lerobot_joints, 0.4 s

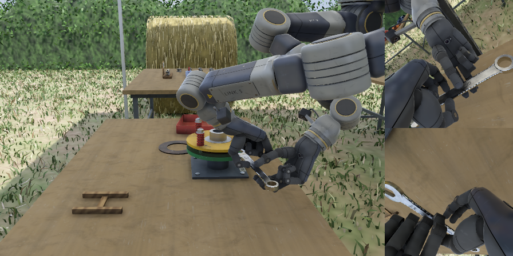R joints -20 84 -129 94 33 -77 -54, 428 99 112, 97 23 -9, -7 -8 -99, 24, tips 15 27 124, 21 66 125, 4 66 125, -10 37 59, -21 38 55. L joints 11 76 -96 49 117 -104 -128, 439 70 108, -12 -3 -99, 97 21 -12, 5, tips 17 -33 106, 18 -60 108, 7 -45 63, -10 -43 56, -22 -42 51. Torso joints 645. Base. Camera 603 805 424, -3 -96 -28, -100 3 -1
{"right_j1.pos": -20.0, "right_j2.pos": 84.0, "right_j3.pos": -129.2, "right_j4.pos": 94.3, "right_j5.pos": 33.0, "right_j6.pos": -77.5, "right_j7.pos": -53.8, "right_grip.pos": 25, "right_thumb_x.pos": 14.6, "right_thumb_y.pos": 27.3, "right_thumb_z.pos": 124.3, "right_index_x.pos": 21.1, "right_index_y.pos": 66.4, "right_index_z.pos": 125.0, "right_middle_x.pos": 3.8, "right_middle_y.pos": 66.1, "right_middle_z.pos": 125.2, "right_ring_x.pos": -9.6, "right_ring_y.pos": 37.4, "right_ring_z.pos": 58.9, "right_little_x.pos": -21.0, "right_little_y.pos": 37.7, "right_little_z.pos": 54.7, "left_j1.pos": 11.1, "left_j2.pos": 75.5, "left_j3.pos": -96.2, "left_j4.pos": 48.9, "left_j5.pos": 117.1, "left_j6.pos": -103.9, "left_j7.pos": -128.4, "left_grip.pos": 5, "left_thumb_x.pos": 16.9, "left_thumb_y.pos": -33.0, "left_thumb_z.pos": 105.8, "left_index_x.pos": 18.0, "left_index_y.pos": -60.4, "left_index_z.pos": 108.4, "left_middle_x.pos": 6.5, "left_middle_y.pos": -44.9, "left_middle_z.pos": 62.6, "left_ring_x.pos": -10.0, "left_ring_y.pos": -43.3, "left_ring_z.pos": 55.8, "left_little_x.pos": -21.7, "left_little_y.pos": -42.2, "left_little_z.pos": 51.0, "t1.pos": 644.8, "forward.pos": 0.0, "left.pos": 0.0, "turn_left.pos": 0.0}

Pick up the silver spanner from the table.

{"right_j1.pos": -20.1, "right_j2.pos": 84.0, "right_j3.pos": -129.2, "right_j4.pos": 94.4, "right_j5.pos": 33.0, "right_j6.pos": -77.5, "right_j7.pos": -53.8, "right_grip.pos": 4, "right_thumb_x.pos": 14.6, "right_thumb_y.pos": 38.4, "right_thumb_z.pos": 124.3, "right_index_x.pos": 21.1, "right_index_y.pos": 56.0, "right_index_z.pos": 125.2, "right_middle_x.pos": 3.8, "right_middle_y.pos": 55.8, "right_middle_z.pos": 126.0, "right_ring_x.pos": -9.4, "right_ring_y.pos": 37.6, "right_ring_z.pos": 58.8, "right_little_x.pos": -20.5, "right_little_y.pos": 37.8, "right_little_z.pos": 54.7, "left_j1.pos": 11.1, "left_j2.pos": 75.6, "left_j3.pos": -96.2, "left_j4.pos": 49.0, "left_j5.pos": 117.2, "left_j6.pos": -104.0, "left_j7.pos": -128.4, "left_grip.pos": 0, "left_thumb_x.pos": 16.6, "left_thumb_y.pos": -37.7, "left_thumb_z.pos": 102.6, "left_index_x.pos": 19.4, "left_index_y.pos": -53.0, "left_index_z.pos": 104.4, "left_middle_x.pos": 6.5, "left_middle_y.pos": -44.9, "left_middle_z.pos": 63.4, "left_ring_x.pos": -10.1, "left_ring_y.pos": -43.4, "left_ring_z.pos": 55.5, "left_little_x.pos": -21.7, "left_little_y.pos": -41.5, "left_little_z.pos": 51.7, "t1.pos": 644.6, "forward.pos": 0.0, "left.pos": 0.0, "turn_left.pos": 0.0}
